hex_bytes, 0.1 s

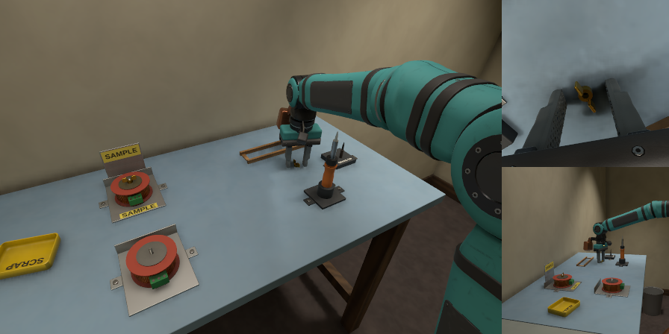R 142 492 708, 0 100 0, -99 0 -12, 42. Camera 506, 0 58 81, 100 0 0

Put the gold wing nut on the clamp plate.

7FE809806800800800EFB
